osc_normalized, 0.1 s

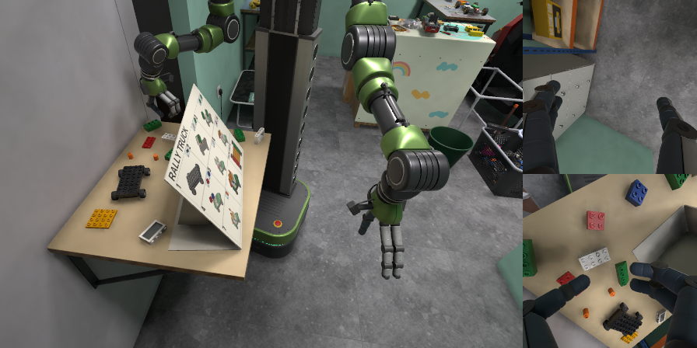R 377 -262 105, 4 34 -94, 10 93 35, 48, tips 0 -33 129, 12 32 131, -12 32 131. L 618 498 107, 31 16 -94, -83 -43 -35, 126, tips 0 75 145, 12 -74 147, -12 -74 147. Base. Camera 1051 378 662, -68 -27 -69, -40 91 4

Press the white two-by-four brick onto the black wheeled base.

[0.000, 0.000, 0.000, 0.000, 0.000, 0.000, 0.24, 0.000, 0.000, 0.000, 0.000, 0.000, 0.000, 0.000, 0.000, 0.000, 0.000, 0.000, 0.000, 0.000, 0.000, 0.000, -1.00, 0.000, 0.000, 0.000, 0.000, 0.000, 0.000, 0.000, 0.000, 0.000, 0.008, -0.046, 0.032]
